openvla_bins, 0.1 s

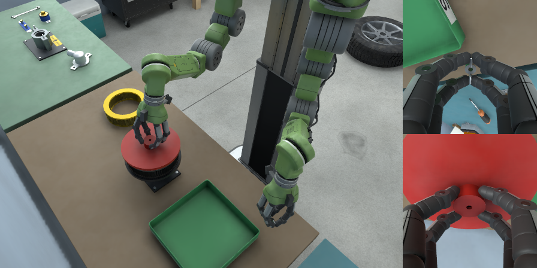R -166 21 1026, -16 80 58, 86 40 -32, 22, tips 19 -19 146, 18 19 146, -18 18 146, -18 -20 146. L 207 249 924, -10 82 56, 96 -7 28, 0, tips 19 8 145, 18 -5 145, -18 -6 146, -18 7 146. Base. Camera 983, 0 -63 -77

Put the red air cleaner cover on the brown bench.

124 118 119 128 131 131 15 128 128 128 128 128 128 128 128 128 128 128 128 128 128 128 128 128 128 0 128 128 128 128 128 128 128 128 128 128 128 128 128 128 128
